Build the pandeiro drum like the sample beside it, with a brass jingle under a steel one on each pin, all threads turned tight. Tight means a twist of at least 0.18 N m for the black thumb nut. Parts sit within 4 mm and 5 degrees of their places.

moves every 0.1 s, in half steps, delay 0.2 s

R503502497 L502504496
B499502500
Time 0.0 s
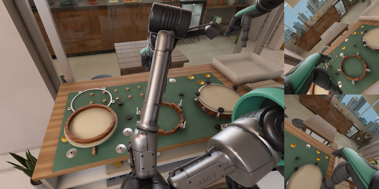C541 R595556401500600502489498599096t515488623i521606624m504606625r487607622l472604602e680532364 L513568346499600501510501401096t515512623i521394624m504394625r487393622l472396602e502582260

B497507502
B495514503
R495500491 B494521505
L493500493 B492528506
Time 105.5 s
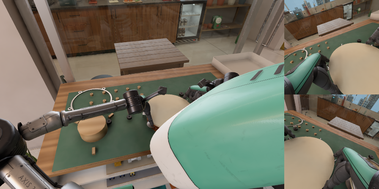C541 R554626376469595492475500597066t508490623i512599625m507544572r490541564l479539558e653588313 L505626362535593509525499403067t510509624i511398624m507456573r490459565l479461558e425569281

R498512494 L503514495
R504504496 L499504493
R509502498 L492502491
R513500499 L491502492
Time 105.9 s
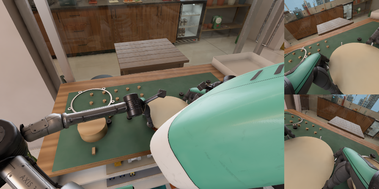C541 R554629376469595492475500597066t509490623i512599625m507544573r490541564l479539558e653588313 L505628362535593509525500403067t511509624i512398624m507456573r490459565l479461558e425570281

R515500502 L486502494
R515498502 L485498492t500501500i500498500m500500502r500500501l500500501
R511486501t501499500i500505499m500500501r500500502l500500501 L489484494t500501500
R506470498 L496468496e509490510
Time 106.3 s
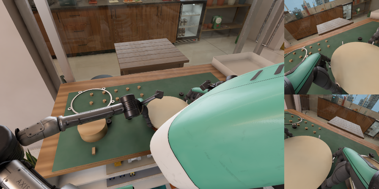C541 R557629377469595492475500597063t515492624i515597626m507544573r490541564l479539558e655589311 L502628361535593508524499403066t515508624i516399625m507456573r490459565l479461558e423571278

R503456497r500499501 L500454497e512486513
R502452496 L502450496e512486513
R500454497 L502454496e509484510
R500464497 L500462497e510490515
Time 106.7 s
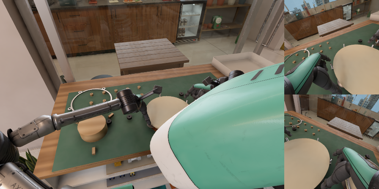C541 R558621377468595492475499597067t515491624i515602625m507544574r490540566l479539559e655587311 L501620360536593508524500403068t515509624i515397624m507456575r490459566l479461559e422568276

R500478497 L500476497e510496518
hold
hold
hold
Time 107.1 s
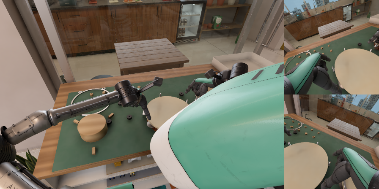C541 R558616377468595492475500597067t515491624i515602625m507544574r490540566l479539559e654586311 L501614360536593508524499403068t515509624i515397624m507456575r490459566l479461559e423566275

hold
R502500496 L513502488501508501500
L527504479502516506500
L540506467502524511500
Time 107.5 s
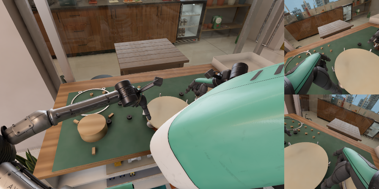C541 R558616377468595492475500597067t515491624i515602625m507544574r490540566l479539559e654586311 L501615360536593508524500403068t515509624i515397624m507456575r490459566l479461559e423566275

L549508459502530514500
L556508455502532514500
L558508454502534514500e526490538
L558508454503534516500e529486539
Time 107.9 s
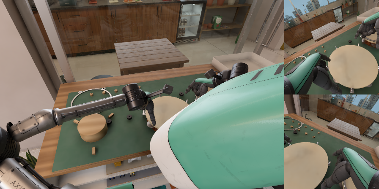C541 R558616377468595492475500597067t515491624i515602625m507544574r490540566l479539559e655586311 L509616354529596504506502400068t515509624i515397624m507456575r490459566l479461559e424565277

L556508455505534514500e532488539
L558508454503534513500
L558508454502534514500
L558510454502534514500
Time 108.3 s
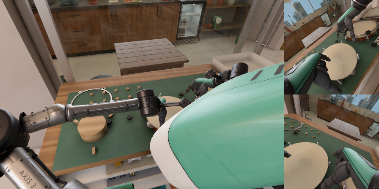C541 R558616377468595492475500597067t515491624i515602625m507544574r490540566l479539559e655586311 L522618345518598501480504402068t515509624i515397624m507456575r490459566l479461559e430560283

L558508454503534516500
L557508452503534516500
L554508455502532514500e542492538
L546506462501526510500
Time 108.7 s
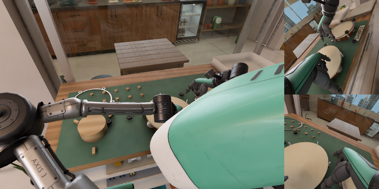C541 R558616377469595492475500597067t515491624i515602625m507544574r490540566l479539559e654586311 L533619336506600500457503410068t515509624i515397624m507456575r490459566l479461559e438557289

L534504472501520507500
L519502483
hold
L502502496500500500500
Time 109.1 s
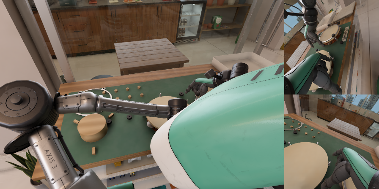C541 R558616377468595492475500597067t515491624i515602625m507544574r490540566l479539559e654586311 L539620331500600500444500417068t515509624i515397624m507456575r490459566l479461559e444554293

hold
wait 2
L504516499
L504532502
L503538500
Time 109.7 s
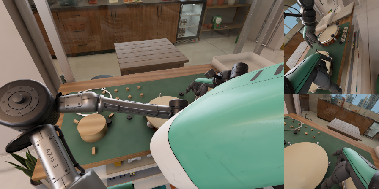C541 R558616377468595492475500597067t515491624i515602625m507544574r490540566l479539559e655586311 L539621331500600500444500417068t515509624i515397624m507456575r490459566l479461559e444554293

L500532500
L499520501
L496510504
L495502507
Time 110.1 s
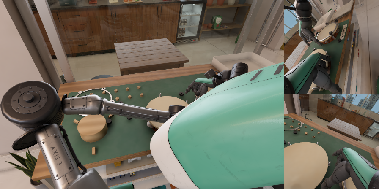C541 R558616377468595492475500597067t515491624i515602625m507544574r490540566l479539559e655586311 L539628332500600500444500417068t515509624i515397624m507456575r490459566l479461559e444557296

L497500505
L499500501
hold
hold
